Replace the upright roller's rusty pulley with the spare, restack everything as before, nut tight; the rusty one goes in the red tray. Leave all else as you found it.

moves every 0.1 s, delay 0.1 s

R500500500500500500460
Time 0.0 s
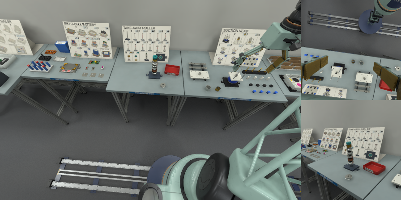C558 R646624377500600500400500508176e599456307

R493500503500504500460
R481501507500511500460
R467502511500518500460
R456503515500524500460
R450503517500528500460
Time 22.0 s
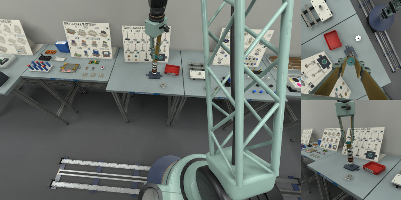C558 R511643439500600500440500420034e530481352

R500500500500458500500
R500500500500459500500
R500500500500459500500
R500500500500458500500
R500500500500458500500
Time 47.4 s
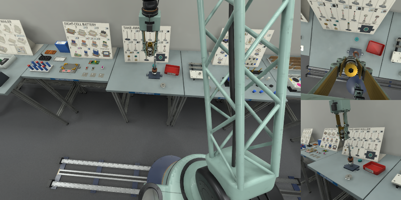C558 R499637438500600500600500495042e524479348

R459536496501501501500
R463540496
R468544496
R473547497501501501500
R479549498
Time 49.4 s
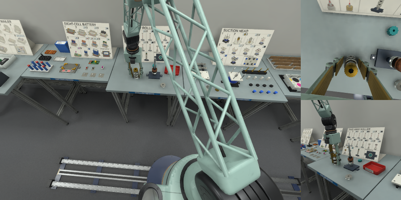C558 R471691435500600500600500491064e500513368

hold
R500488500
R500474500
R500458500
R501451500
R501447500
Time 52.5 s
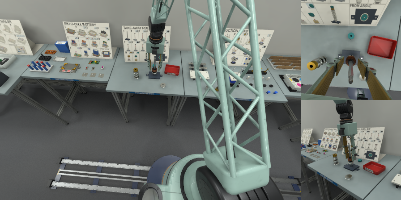C558 R511674439500600500599500486060e527498366

hold
hold
hold
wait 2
R500491500
R500480500
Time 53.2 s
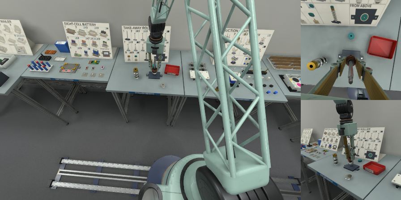C558 R511674439500600500599500486042e527498366

R500467500
R500459500
R501454500
R500452500
R500453500
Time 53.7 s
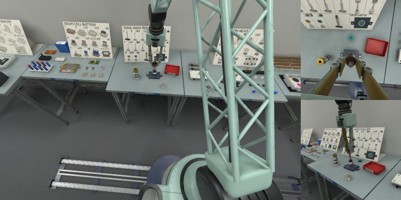C558 R511657439500600501599500486042e529488358

R501453499
R502459501
R506467502498501500500
R514481506
R523496509499501500500
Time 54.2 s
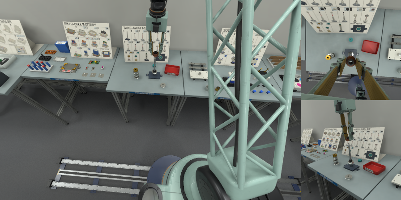C558 R512635439500600501599500485042e532477348

R535509513
R544516515
R548523516501501500500
R547528516501501499500
R543534515501501498500
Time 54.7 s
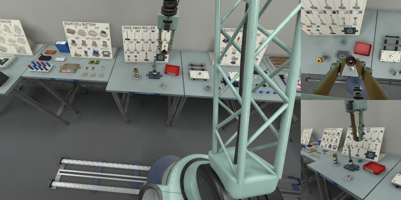C558 R533641446499600499599501484042e544484356

R539540514501501498500
R532546511
R525550509502501499500
R516551506
R509547503502501499500
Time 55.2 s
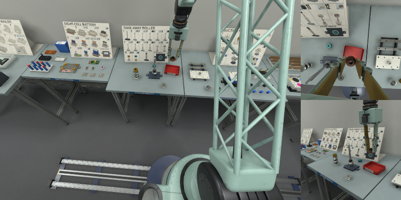C558 R549660452499600498598500483042e551495367

R504536501
R501524500
R499511499
R499504499
hold
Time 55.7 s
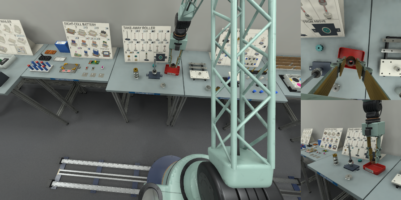C558 R552677453500600500598500482042e553504374

hold
R499507500
R500514500
R500524501
R500527500
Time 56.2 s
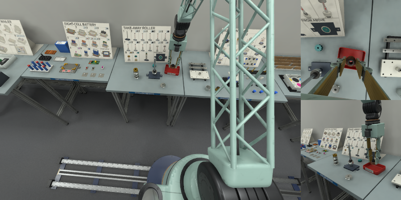C558 R551681453500600500598500482042e553508376

R500523500
R500517499
R500508500
R500503500501501500511
hold
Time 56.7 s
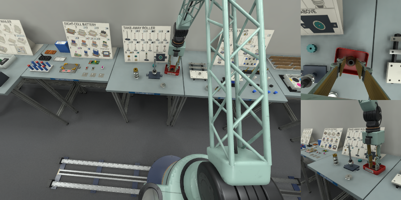C558 R551690453500600500598500482042e553513380

R500500500500500500500
hold
hold
hold
R500496500
R500492500
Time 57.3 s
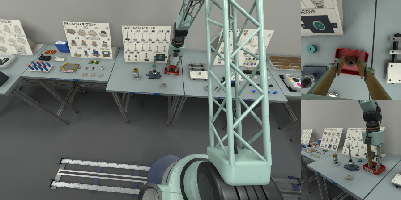C558 R551690453500600500598500481053e552513380

R500490500
R500492500
R500496500
hold
R500500500
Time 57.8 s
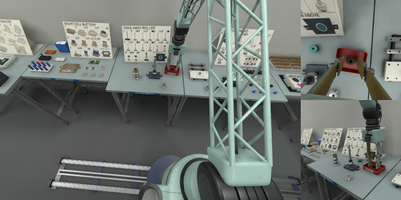C558 R551686453500600500598500481053e553510378

R500500500500500500460
hold
hold
hold
hold
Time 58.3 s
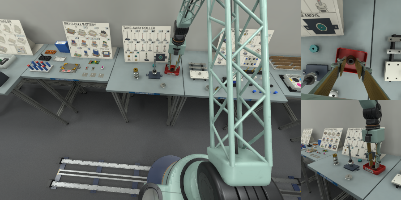C558 R551686453500600500598500481033e553510378

hold
hold
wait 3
R500490500
R500481500500502500500
R499477499500511500500
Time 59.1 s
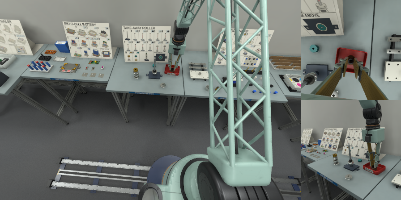C558 R551684453500600500598500481024e553507376

R497482498499521500500
R494486495499527500500
R492489493499528500500
R489494490500527500500
R486498488499527500500
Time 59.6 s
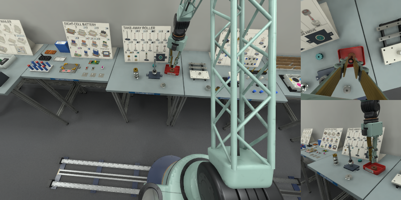C558 R549676451500600500585500448024e551503373

R484500487499527500500
R483501486499528500500
R483501485500528500500
R483501486500527501500
R483501486499527501500
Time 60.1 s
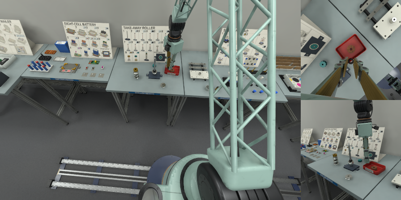C558 R541676444501600500549500413024e546499370

R483501486499527501500
R483501485499528500500
R483501486500528500500
R483502486499528500500
R483501486499527501500
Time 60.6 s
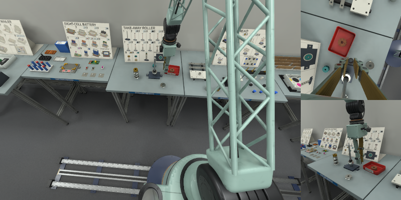C558 R532676437500600500501500400024e540496367

R484501486499527501500
R485504487499527501500
R488507490500528500500
R491510492499527500500
R494513495500526500500
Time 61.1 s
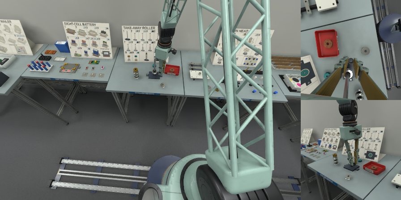C558 R524678430500600500453500412024e535495366

R496514498500523501500
R498510499500514501500
hold
hold
hold
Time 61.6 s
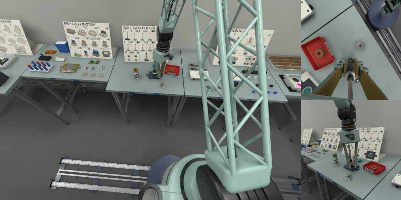C558 R523683429499600500427499431024e533498368

R503500492
R506500482
R509500470501501500500
R511501463
R511502465499500499500
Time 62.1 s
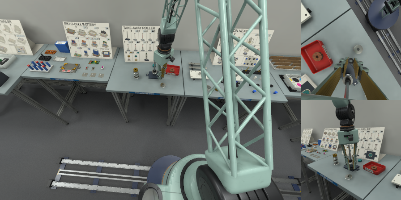C558 R525683422499600500427500431024e534495365

R509504472
R505509485
R502512493
R501509498
hold
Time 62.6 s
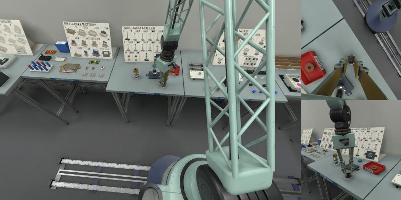C558 R528687410500600500427500432024e535493364

R500500500
hold
R500500500500500500534
hold
hold
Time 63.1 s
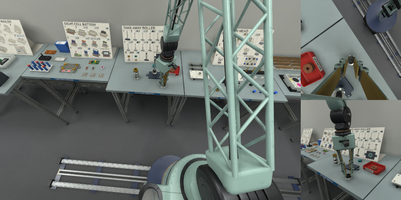C558 R528687410500600500427500431024e535494365

hold
hold
hold
R500501500
R500507501
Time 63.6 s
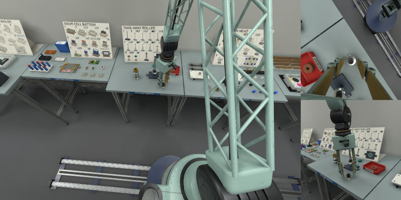C558 R528687410500600500427500431058e535494365

R500512501500500500473
R500510500
hold
hold
hold
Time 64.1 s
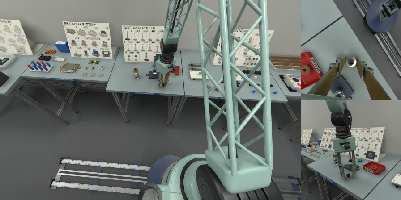C558 R528691410500600499427500431043e535497367

hold
hold
hold
R500493500
R500485500
R499473501500499500500
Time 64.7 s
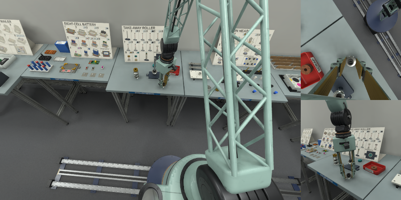C558 R528689410500600500427500431042e535496366

R499465502500498500500
R497456504499498500500
R496450507500497500500
R493447511499496500500
R491448514499496500500
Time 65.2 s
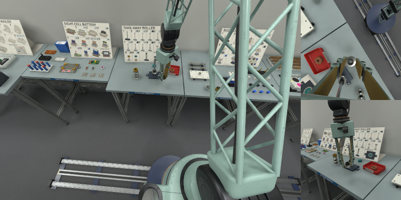C558 R527668412500600501430501429042e536483354

R488451520499497500500
R485454524499496500500
R482457529499496500500
R480461532500496500500
R480468533500497500500
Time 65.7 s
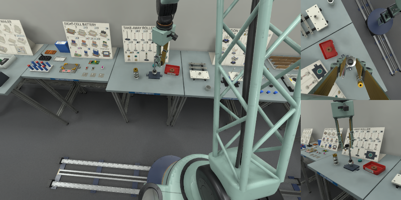C558 R519641425500600500436500424042e535473344

R481475531500497500500
R483485528501497501500
R487493522
R492505514501498501500
R495514509
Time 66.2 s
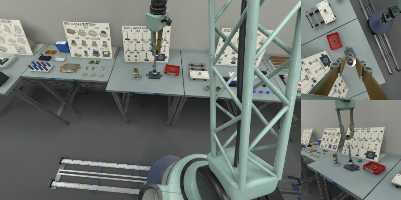C558 R512634437500600499439500421042e532476346

R497517504
R499513501
hold
R500502500501499500500
hold
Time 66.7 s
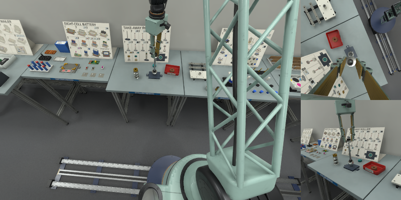C558 R511640439500600500439500420042e531480350

R500500500
hold
R500500499
R500502499
R500504500
R500505500
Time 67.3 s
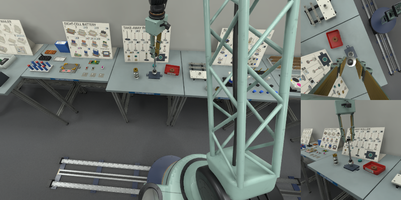C558 R511640439500600500440500420042e531480350

R500505500
R500505500
R500505500
R500506500
R500505500
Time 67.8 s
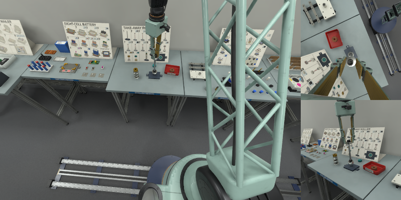C558 R511643439500600500440500420042e530481352

R500505500
R500505500
R500505500
R500505500
R500505500
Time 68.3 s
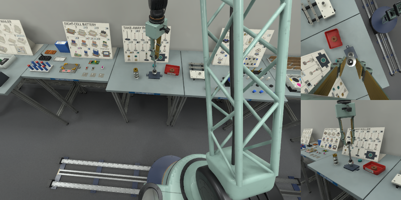C558 R511646439500600500440500420042e530482353

hold
R500501500
hold
hold
R500506500
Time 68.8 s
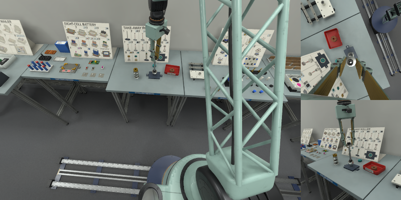C558 R511647439500600500440500420042e530483353

R500514500
R500522500
R500526500
R500530500
R500534500
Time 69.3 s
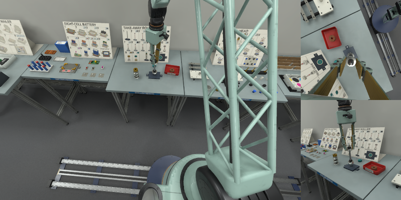C558 R511656439500600499440500420042e529487357

R500535500
R500534500
R500527500
R500519500
R500509500
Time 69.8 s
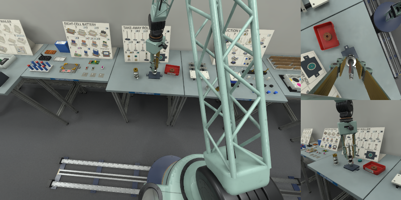C558 R511673439500600500440500420042e527497365

hold
hold
R500501500500500500522
hold
hold
hold
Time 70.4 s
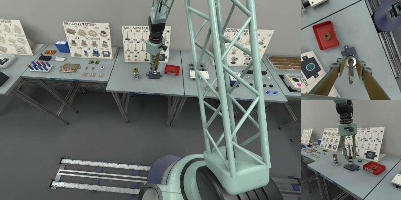C558 R511674439500600500440500420046e527498366

hold
hold
R500492500
R500479500
R500463500
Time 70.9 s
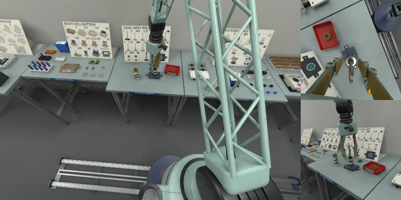C558 R511672439500600500440500420064e527497366

R500451500
R500444500
R500440500
R498446500499498500500
R494455499499493500500
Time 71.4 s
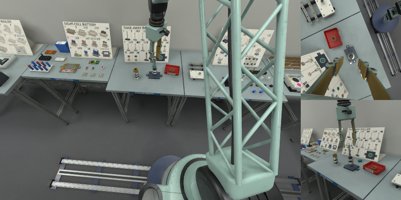C558 R511646439500600501440501420064e530483354

R484472498499488500500
R469490498499485499500
R455507497498482499500
R447516496499480499500
R446520495500479500500
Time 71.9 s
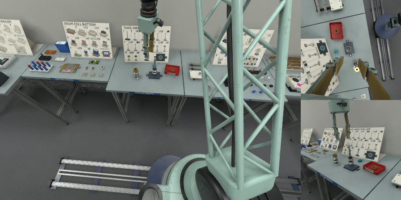C558 R497638438500600500462500408064e525479348

R447524494500479501500
R454533496500478501500
R464543497500476501500
R476545498500479502500
R488539499501484502500
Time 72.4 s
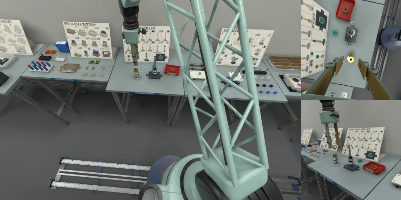C558 R473654435502600499501499400064e508490354

R496525500501490502500
R500511499
R501503500
hold
hold
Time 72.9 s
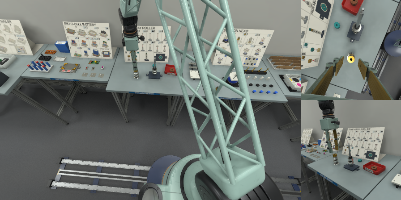C558 R471663435500600500513500401064e504496358

R500510500
R500520500
R500534501
R500541501
R500544500
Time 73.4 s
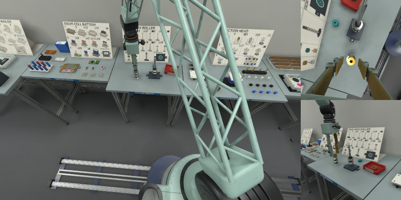C558 R471675435500600499513499401064e503504363

R500543500
R500534499
R500524500
R500512500
hold
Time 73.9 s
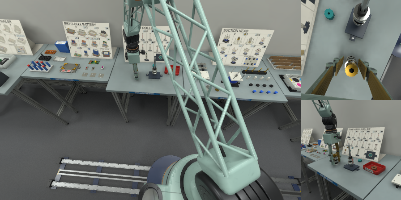C558 R471691435500600499513499401064e500513369

hold
R500499500501500500467
hold
hold
hold
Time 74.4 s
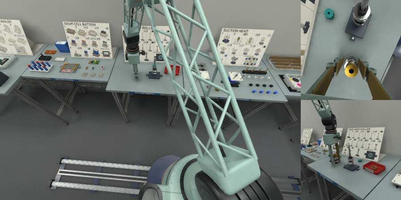C558 R471691435500600500513500401057e500513369

hold
hold
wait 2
R500493500
R500484500
R501471500
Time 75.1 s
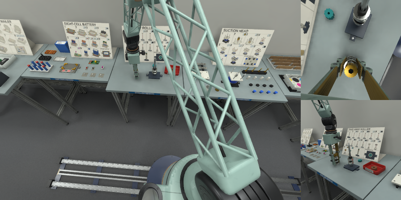C558 R472690435500600500513500401042e500512368

R502461500499499500500
R506452500
R510447501499499500500
R516446501
R521447502499499500500
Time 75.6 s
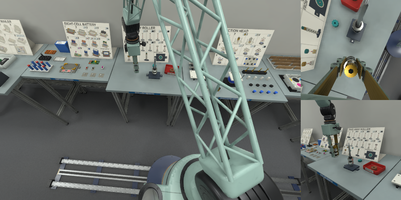C558 R474670435500600501514501401042e505499360

R527450502
R533453503499499499500
R538458504499499499500
R542462505499499499500
R543467504
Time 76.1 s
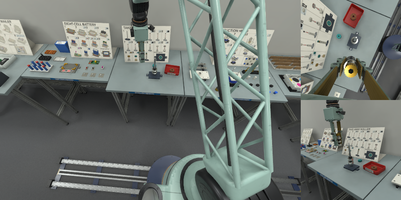C558 R488645437499600501516501401042e518484351

R542473504499499499500
R536482504
R529492503
R520504502499499498500
R512512501
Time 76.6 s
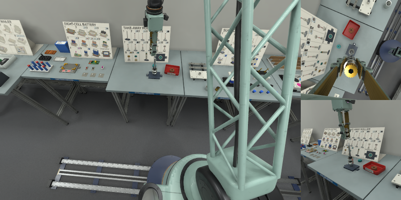C558 R508634438499600500517500401042e530477347

R505515501
R502513500
R500506500
hold
hold
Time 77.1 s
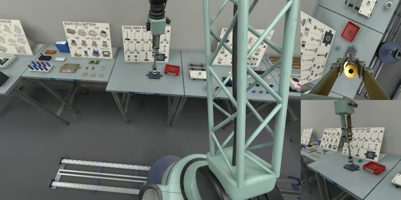C558 R511640439500600499518499402042e530480350

hold
hold
R500500500
R500501500
R500503500
R500504499
